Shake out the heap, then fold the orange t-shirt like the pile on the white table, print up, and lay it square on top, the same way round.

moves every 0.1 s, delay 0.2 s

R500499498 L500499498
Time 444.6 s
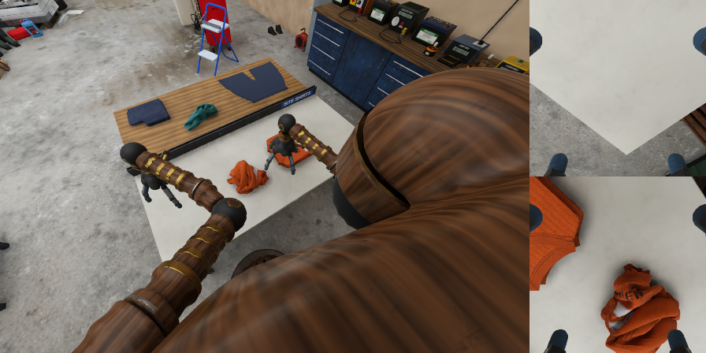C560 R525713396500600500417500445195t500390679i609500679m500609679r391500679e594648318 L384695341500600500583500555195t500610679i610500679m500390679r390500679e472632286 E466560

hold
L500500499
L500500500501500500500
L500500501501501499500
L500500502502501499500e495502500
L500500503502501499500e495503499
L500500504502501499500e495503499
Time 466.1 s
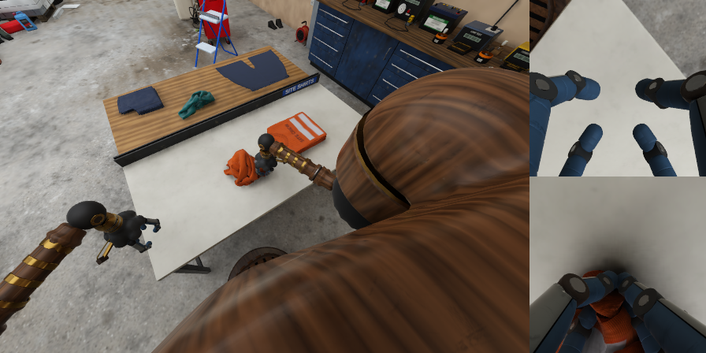C560 R502732387500600501417500445011t500489682i509501683m500520681r460500678e581656318 L372693285500600500417500445060t500540679i539500679m500461679r461500679e344610186 E466560

Rt500528480i458498472m500462476r533500485
Rt500536471i446498457m501451462r543500475
Rt500536473i448498458r534500479
Rm503452463r529500482
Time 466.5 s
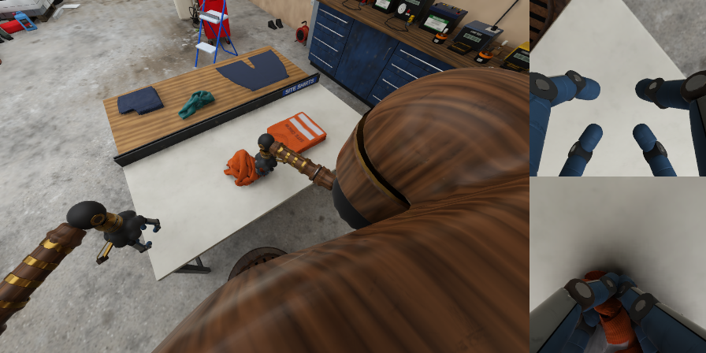C560 R502732387500600501417500445008t500491681i506502682m497519680r474500674e581656318 L372693285500600500417500445060t500540679i539500679m500461679r461500679e344610186 E466560

Rt500535474
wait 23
R500493499
R499484500
R498479500r527501483
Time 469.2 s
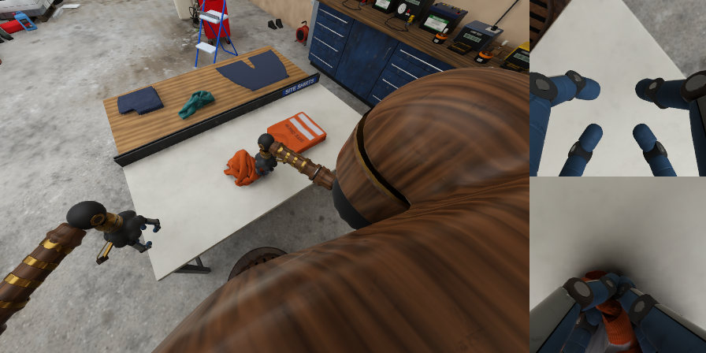C560 R502731386500600501417500445007t500492681i505502681m496519680r475499673e581656318 L372693285500600500417500445060t500540679i539500679m500461679r461500679e344610185 E466560

R497476499
R497475499
R496475499
R496474499499500500500
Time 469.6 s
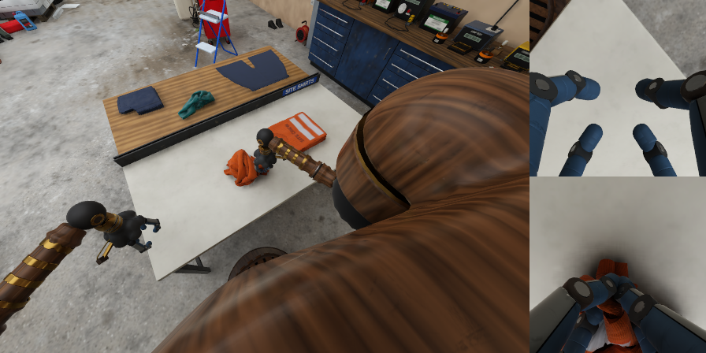C560 R500721386500600501417500445007t500492681i505502681m496518680r476499673e582654320 L372693285500600500417500445060t500540679i539500679m500461679r461500679e344610185 E466560

R495473499
R494473498
R495472498
R494470498502500502500
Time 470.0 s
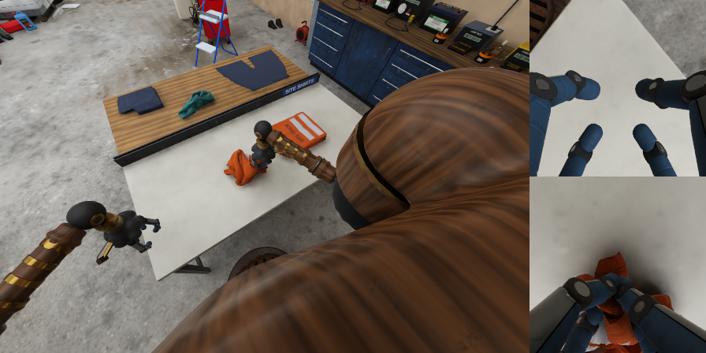C560 R498709386500600500417500445007t500492681i505502681m496518680r476499673e581652324 L372693285500600500417500445060t500540679i539500679m500461679r461500679e344610185 E466560

R493468498504500503500
R492466498505500504500e508489513
R490465498505500504500e516478524
R489464497505500504500e517471531
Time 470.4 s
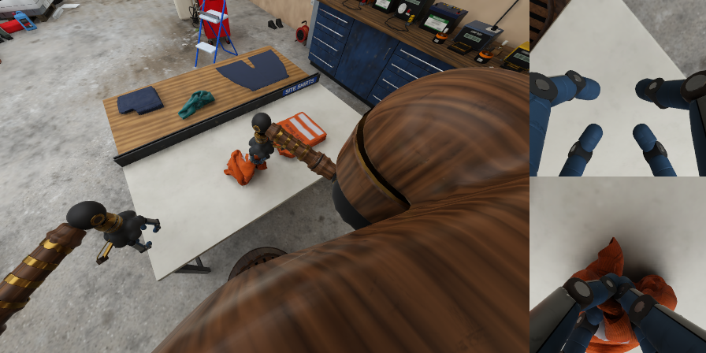C560 R494695386497600505417500445007t500492681i505502681m496518680r476499673e582650327 L372693285500600500417500445060t500540679i539500679m500461679r461500679e344610185 E466560

R487463497505500504500e514470531
R486461497505499504500e510469531
R485459496505499504500e505471529
R485459496505500504500e502470529
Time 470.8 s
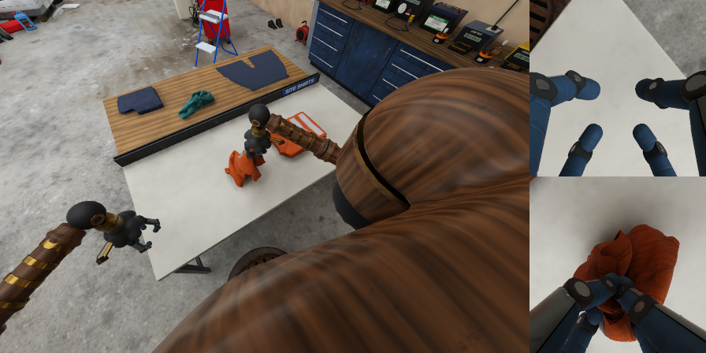C560 R488679385491599514417500444007t500492681i505502681m496518680r476499673e589637340 L372693285500600499417500445060t500540679i539500679m500461679r461500679e344610185 E466560

R484459495505500504500e500470529
R484457496505500504500e498466530
R484457496505500505500e496465529
R484457495505500505500e495461529
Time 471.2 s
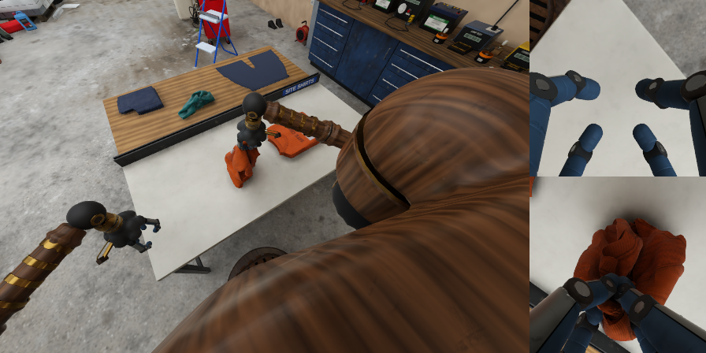C560 R481661384487597522417501445007t500492681i505502681m496518680r476499673e589623353 L372693285500600500417500445060t500540679i539500679m500461679r461500679e344610185 E466560

R484457495505500504500e493463527
R485456495505500504500e488470522
R485457495505500504500e485478518
R486458495505500504500
